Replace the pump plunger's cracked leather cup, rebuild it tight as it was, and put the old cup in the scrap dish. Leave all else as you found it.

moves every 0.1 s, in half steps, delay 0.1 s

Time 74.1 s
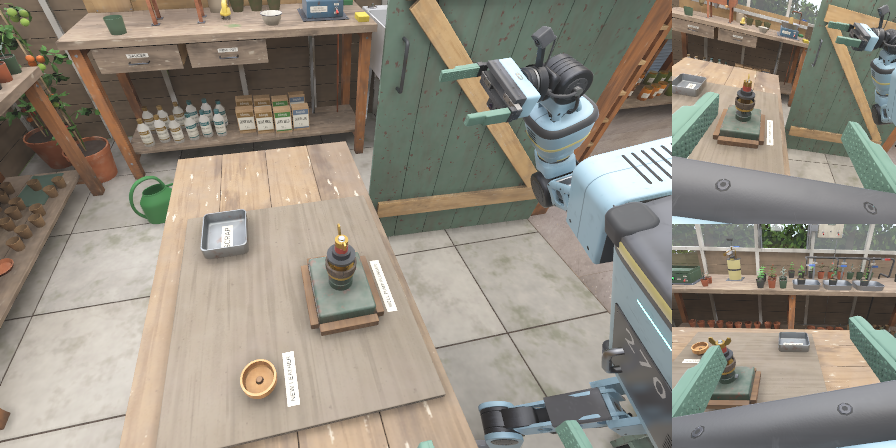C545 R551568398402508480479475594110e640634416 L532580267489508599599500511110e562643184

hold
B498499504
B494496515
B488491530
B483487545
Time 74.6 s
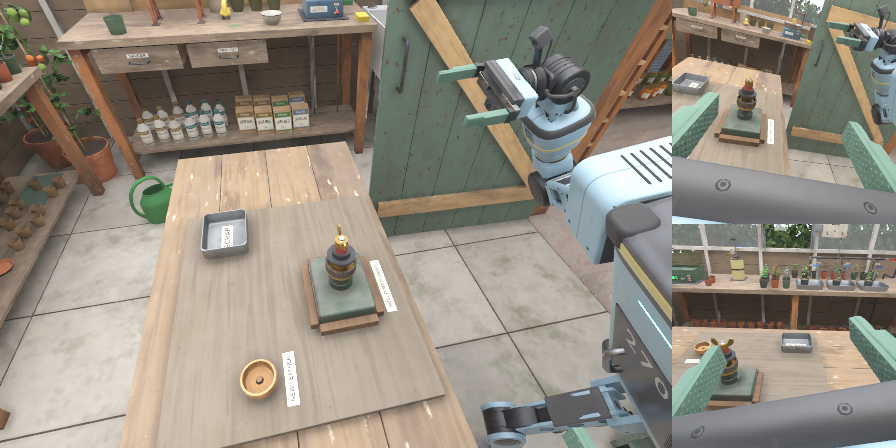C545 R549568395403508476475475593110e636634417 L534581264484508598599500516110e569643182

B478484557
B475481565
B473479570
B473479573
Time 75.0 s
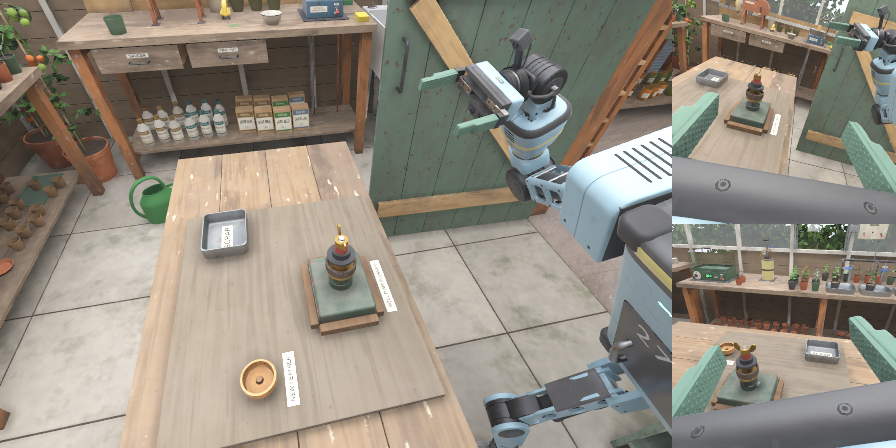C545 R540568385409508458458475587110e622634423 L551580253466508594594500534110e600643179

B474480570
B476481565
B479484556
B483487544
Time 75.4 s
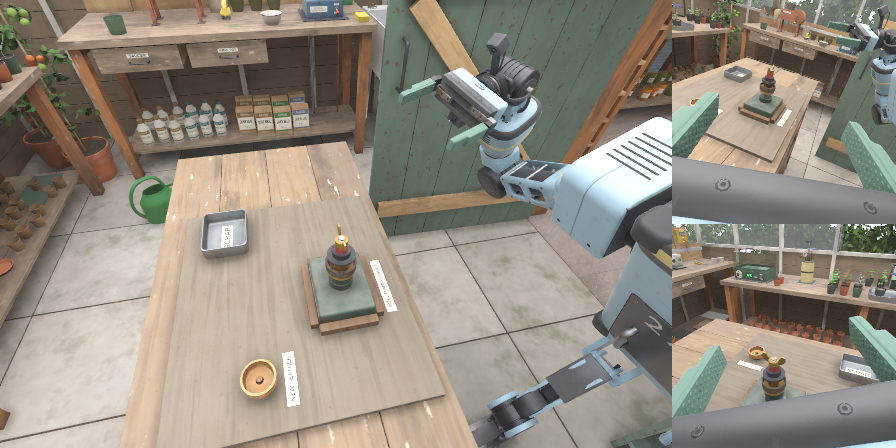C545 R533568373419508441441475577110e605634426 L569580246448508585586500552110e631643183

B488491531
B494496516
hold
hold
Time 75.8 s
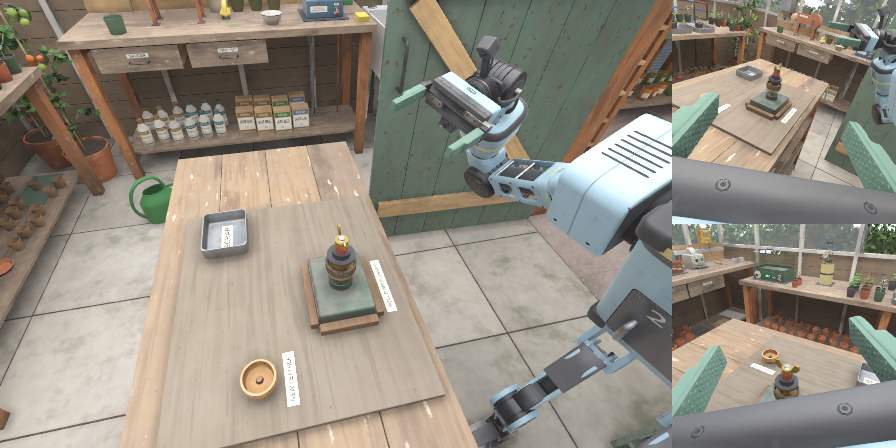C545 R531568369423508437437475573110e600634426 L575580244443508582582500557110e641643185

hold
hold
hold
hold
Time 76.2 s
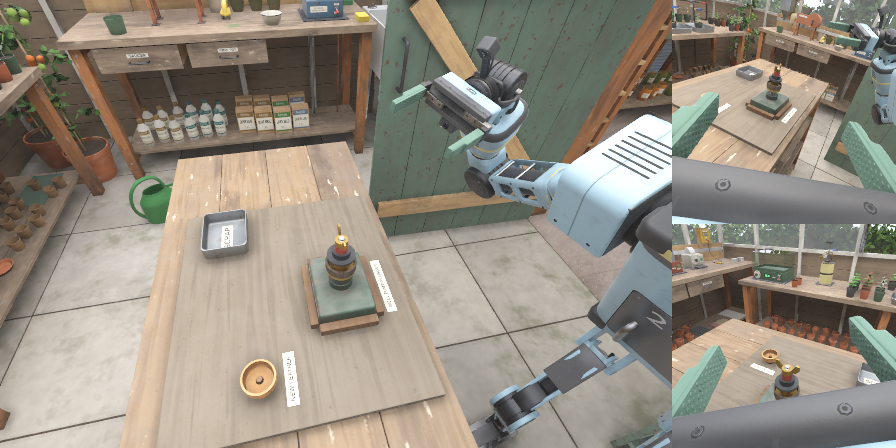C545 R531568369423508437437475573110e600634426 L574580244444508582582500557110e641643185

R498502498502500500460
R493506493509496494460
R488512488517490491460
R481518483524488488472
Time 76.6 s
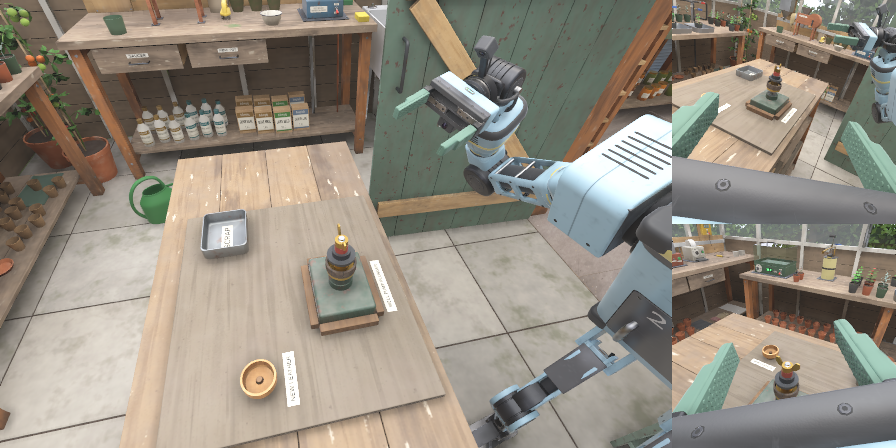C545 R529570367426514435434472570071e599630428 L574580244444508582582500557110e641643185

R477522482530486485500
R476522480534484484500
R478522481532484484500
R478522481531486482500
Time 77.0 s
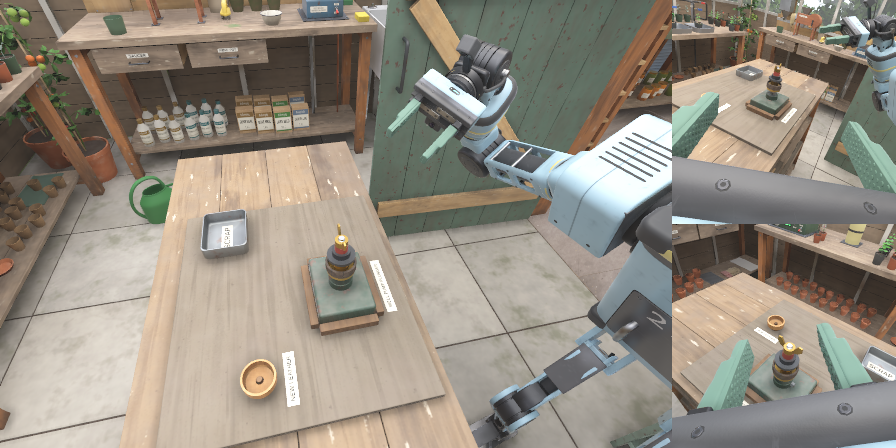C545 R524575363436538433423466554058e592617432 L574580244444508582582500557110e641643185

R477522482531486482500
R477522482532486484500
R477522484532484484500
R479520483532484484500
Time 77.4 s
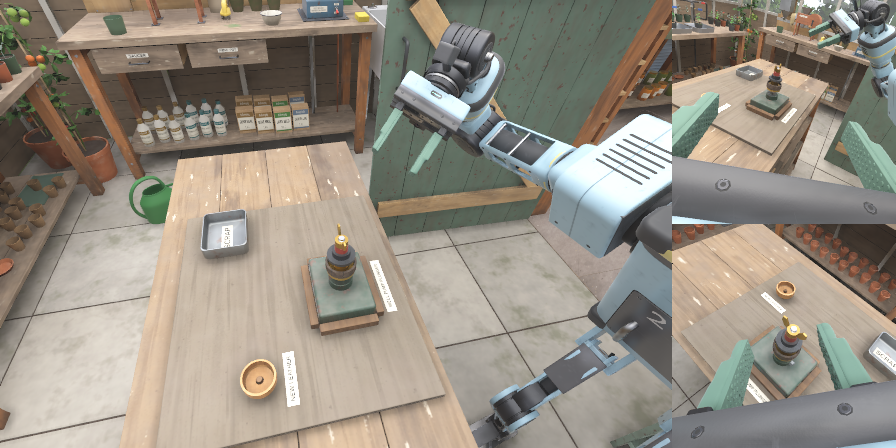C545 R519580359449561439414465537058e584603433 L574580244444508582582500557110e641643185

R479520483532486484500
R479522485532486484500
R477522486531484482500
R477524486531486482500
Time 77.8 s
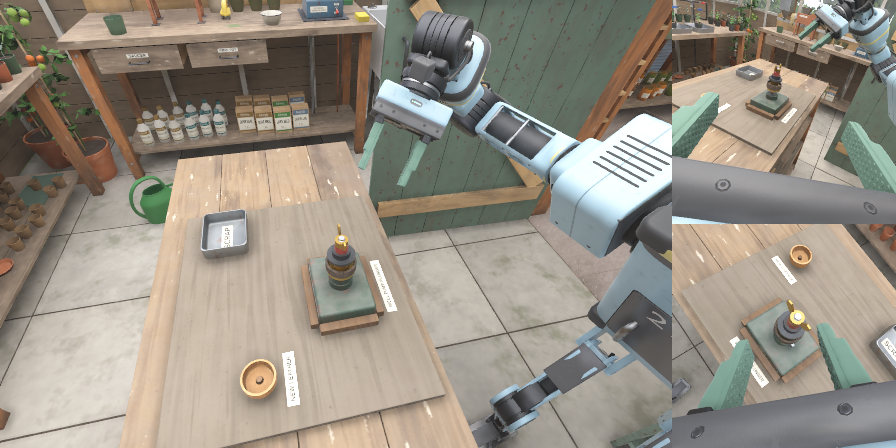C545 R515584356465579450406470519058e575588429 L574580244444508582582500557110e641643185

R477524484532486484500
R477524486532484484500
R475522486532484484500
R475524486532486484500
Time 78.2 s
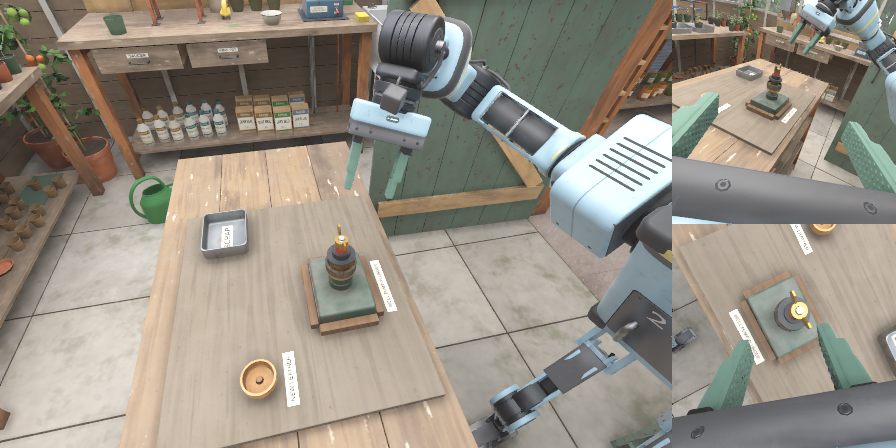C545 R510589353480593468402480502058e567574422 L574580244444508582582500557110e641643185

R475526486532486484500
R475528486532484484500
R475528486530484485500e455468443
R478524488526488487500e460476446
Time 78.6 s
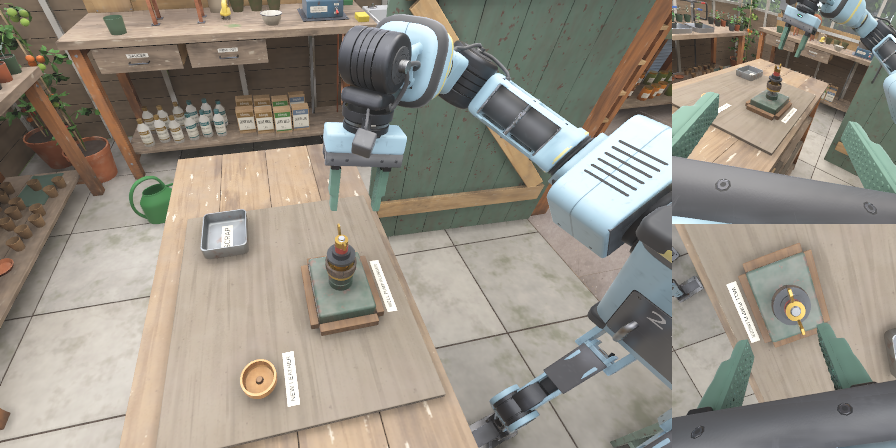C545 R504595350495599490401493487058e558564410 L574580244444508582582500557110e641643185

R482522491523490490500
R489512494513494494500
hold
hold
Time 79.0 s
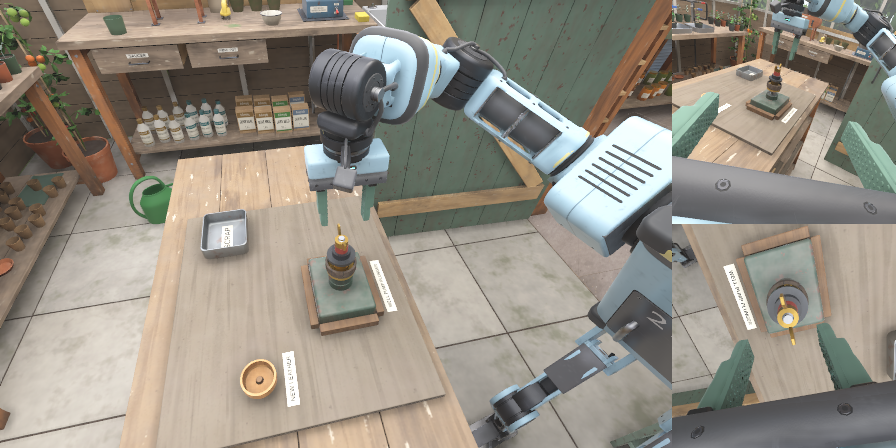C545 R502598348500600500402500482058e553561404 L574580244444508582582500557110e641643185

hold
R498508500
R498520498500498500492
R495536497
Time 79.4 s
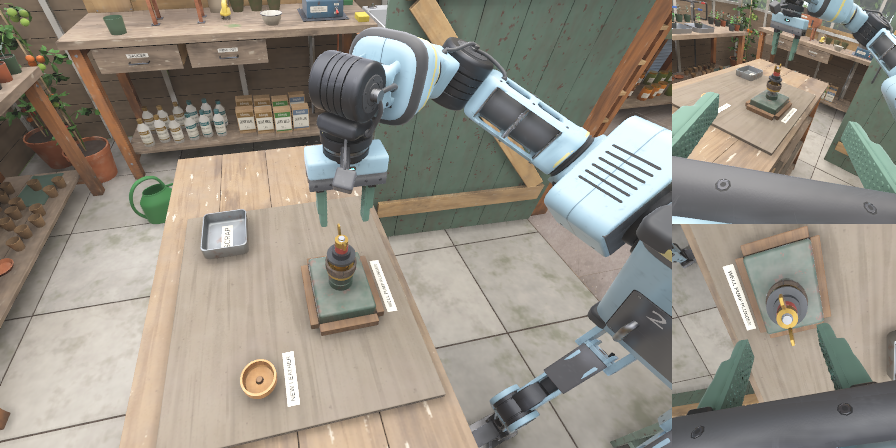C545 R502600348500600500402500482055e553562404 L574580244444508582582500557110e641643185

R495548497500498502500
R497546496
R500536498
R500526500
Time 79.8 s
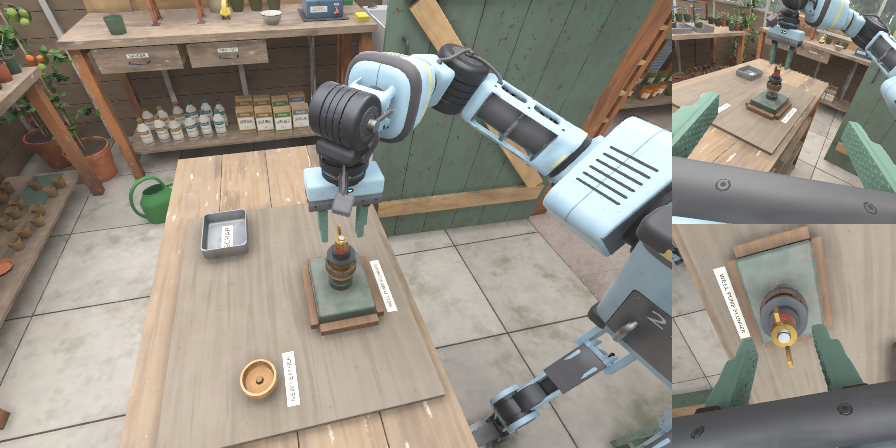C545 R501609348499600500402499480050e553564405 L574580244444508582582500557110e641643185

R500516500
R500508500
hold
hold
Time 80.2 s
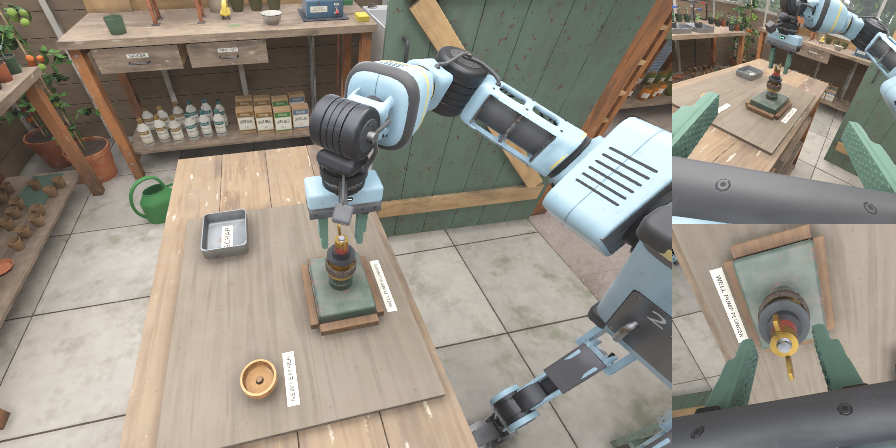C545 R501612348499600500402499481050e553565405 L574580244444508582582500557110e641643185

R500500500500500500460
R500500500500500500460
R500500500500500500460
R500498500500500500466
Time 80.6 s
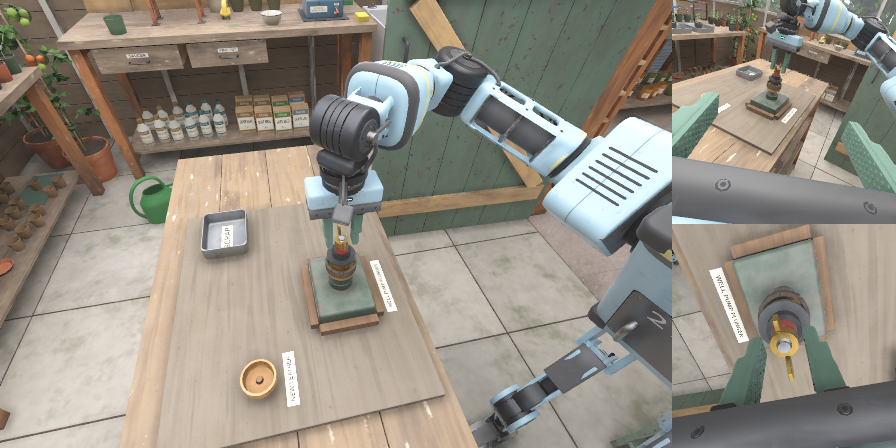C545 R501612348499600500402499481022e553565405 L574580244444508582582500557110e641643185

hold
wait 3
R502498500500454500500
R502498500500408500500e496512501
R502498500500388500500
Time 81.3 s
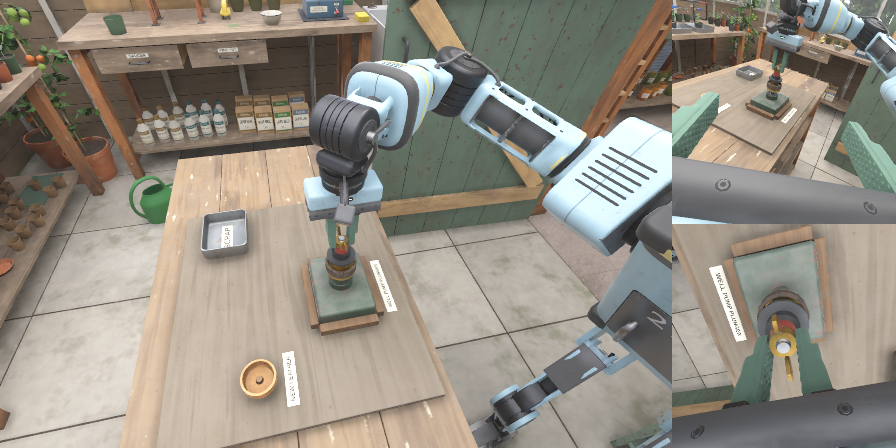C545 R501612348499600500409499459022e552566405 L574580244444508582582500557110e641643185

R502498500500386502500
R502498502500386502500
R504498501500394502536
R505498503500434500500
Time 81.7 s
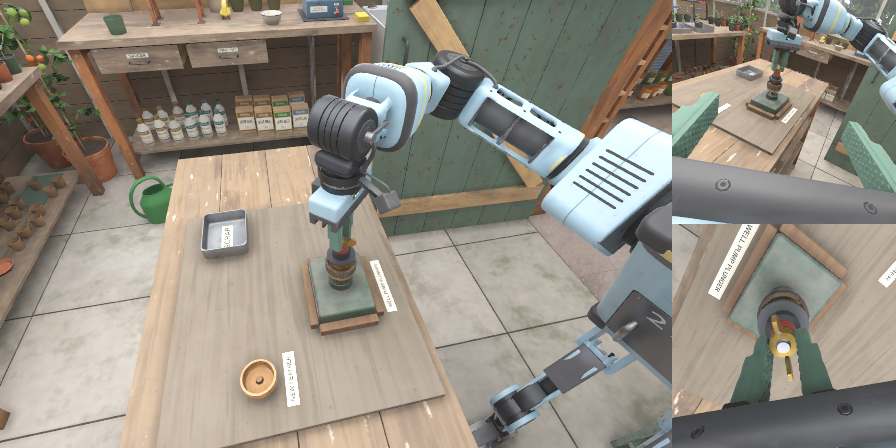C545 R500612347500600500468500405022e552567405 L574581244444508582582500557110e641643185

R503498504498474500500
R500500500
hold
hold
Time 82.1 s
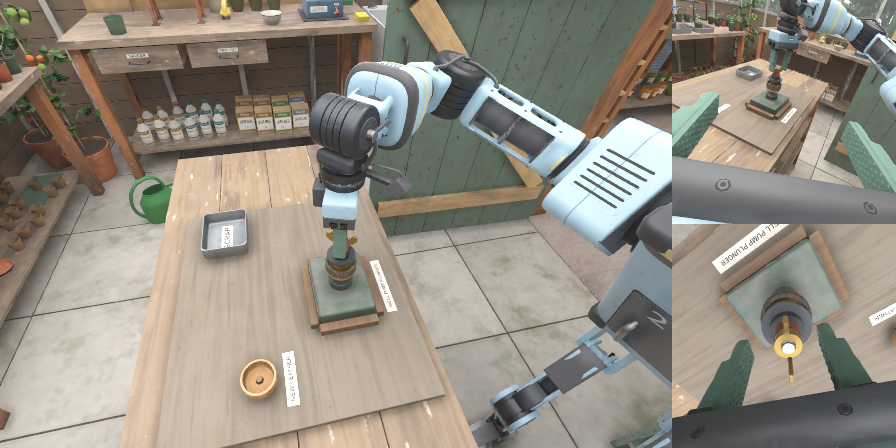C545 R501611348500600500488500401058e552567406 L574580244444508582582500557110e641643185

hold
hold
R504490499502514500500
R513480502502528500500e502498502
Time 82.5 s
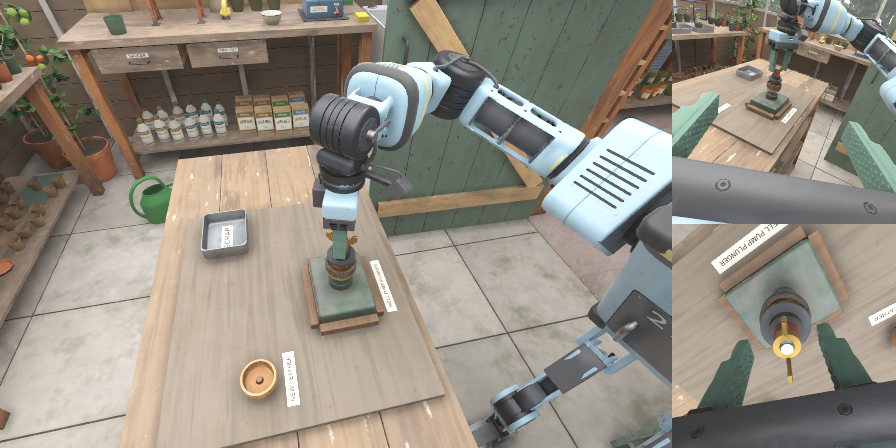C545 R501611348500600500484500401058e552567405 L574580244444508582582500557110e641643185

R539484512500534500500e516508524
R559494526500536498500e530516542
R551498546500536500500e535524547
R524502559500534500500
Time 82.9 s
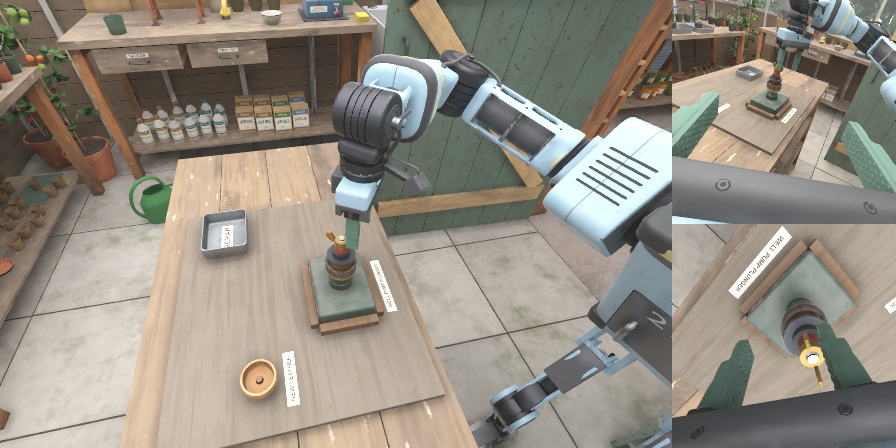C545 R511608353499600500458500409058e558570413 L574580244444508582582500557110e641643185

R487500553500534498500
R458500538500534498500
R444500504502534500500
R446500471502534500500
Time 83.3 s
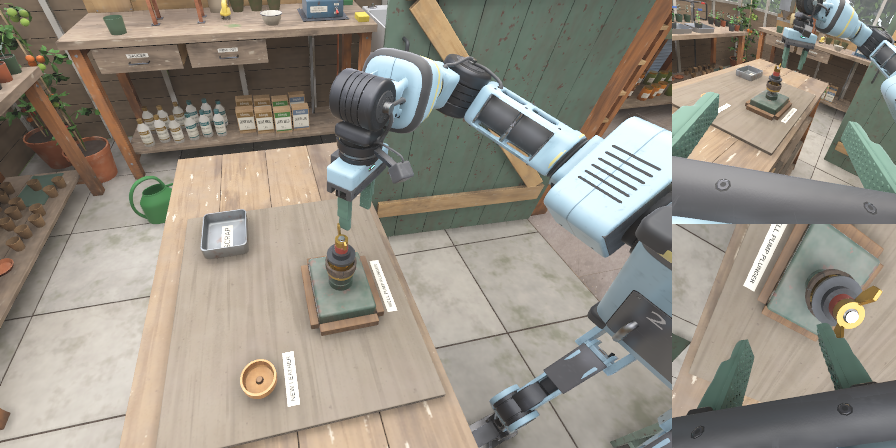C545 R504608360500600500437500422058e558570414 L574580244444508582582500557110e640643185

R469500440500534500500
R497500427500536500500e473480460
R533500435500534500500
R559498453500534500500
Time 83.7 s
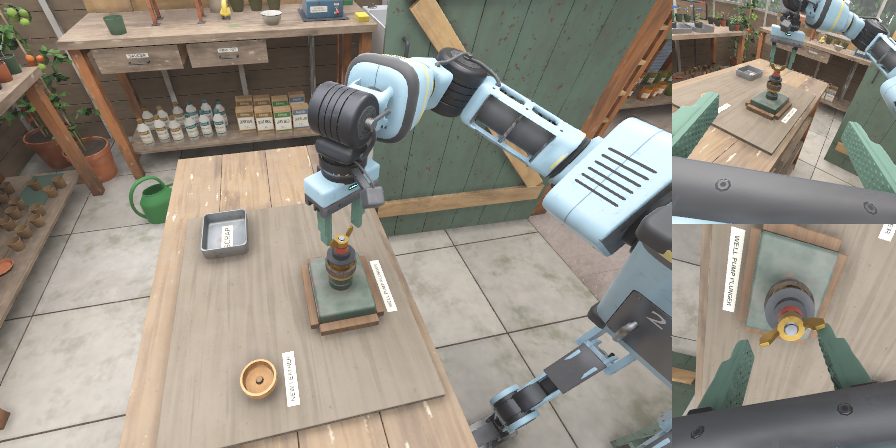C545 R503608347500600501419500441058e553565406 L574580244444508582582500557110e641643185

R571498488500534500500
R565498521500534500500
R537500548500534498500
R506500556500534498500
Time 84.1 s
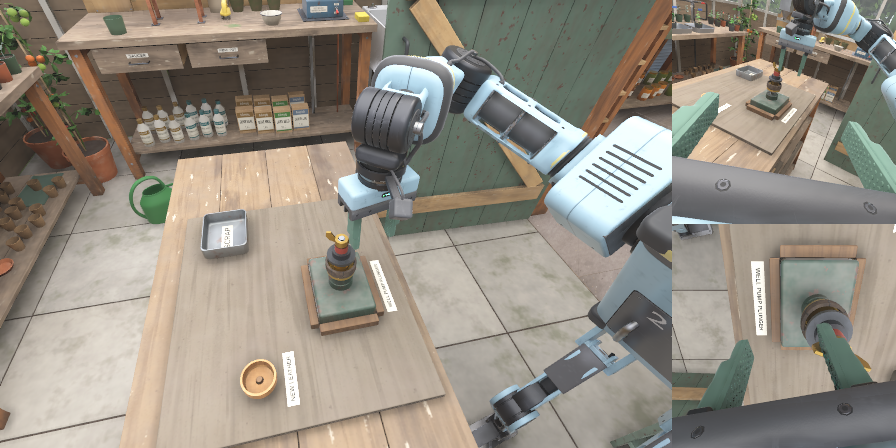C545 R515608349500600501407500463058e558568413 L574580244444508582582500557110e641643185

R469500544500534500500
R445500522500534500500
R439500486500534500500e471482462
R445498455500536500500e462476448
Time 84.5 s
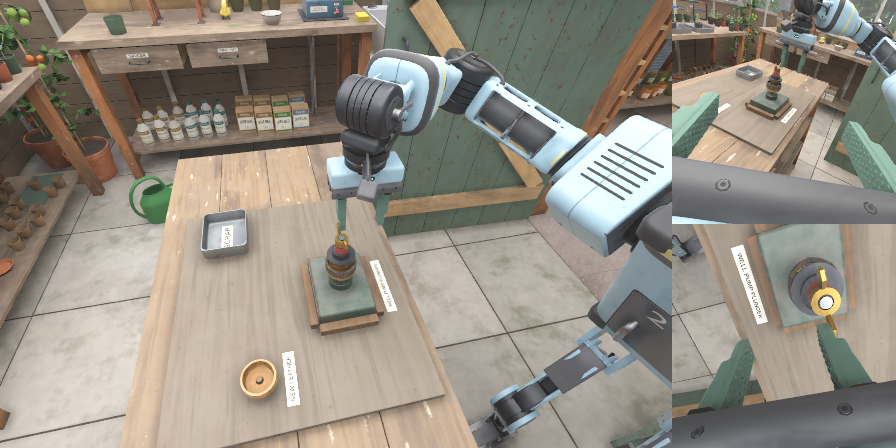C545 R506608354500600500401500488057e557567411 L574580244444508582582500557110e641643185

R472500432500536500500
R505500424500534500500
R538500439500534500500
R559498465500532500500
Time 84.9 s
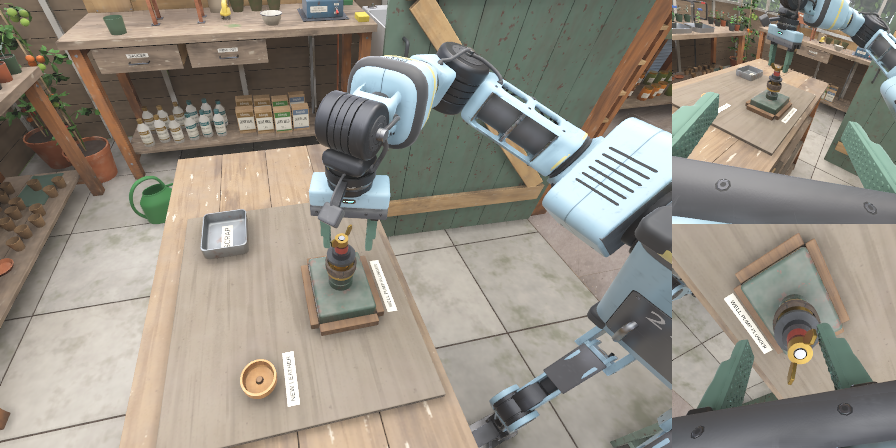C545 R506608340500600501401500515058e552562402 L574580244444508582582500557110e640643185

R561498501500534500500
R550498530500534500500
R519500549500534498500
R485500555500534498500
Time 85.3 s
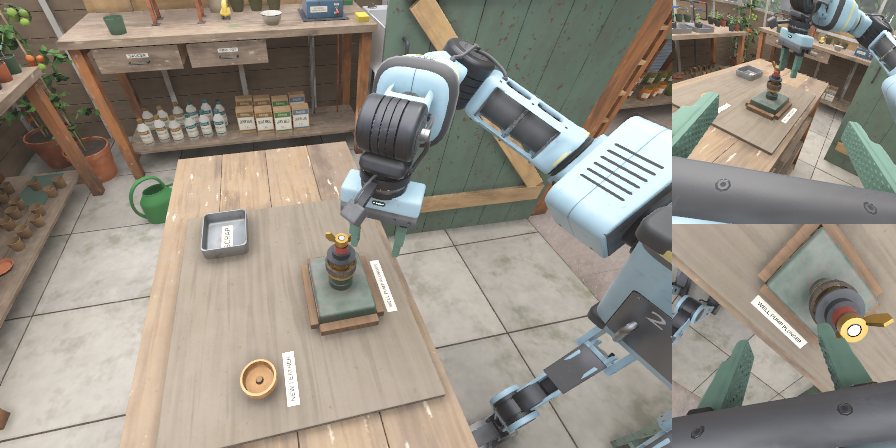C545 R515608344500600500408500539058e557564409 L574580244444508582582500557110e641643185

R452500539500534500500e496512503
R431500512500536500500
R431500476502536500500
R446500447502534500500
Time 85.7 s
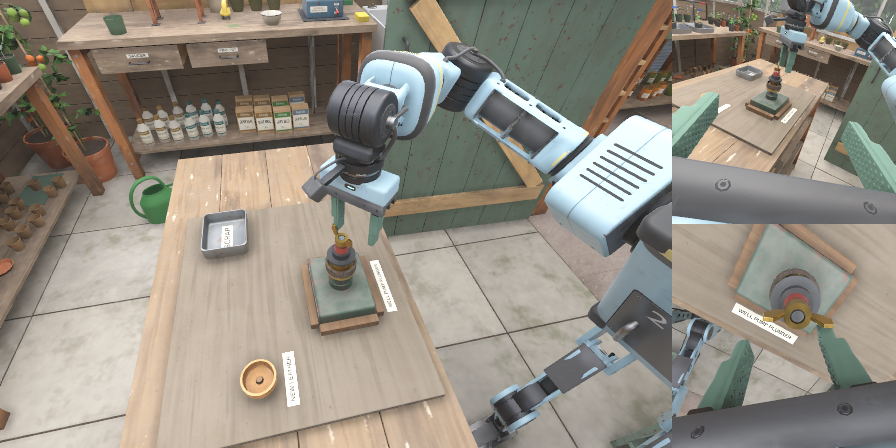C545 R503608347500600501421500562057e554563405 L574580244444508582582500557110e641643185

R479498428500532500500
R512500431500534500500
R540500452500534500500
R557498480500534500500e511498514
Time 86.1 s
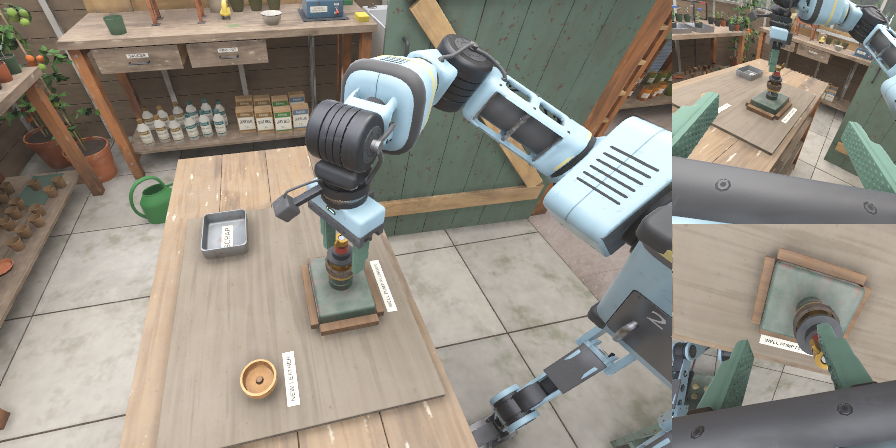C545 R504608334500600501439500580058e550557396 L574580244444508582582500557110e641643185

R554498517500534500500
R535498547500534500500
R498500559500534500500
R465500555500534500500
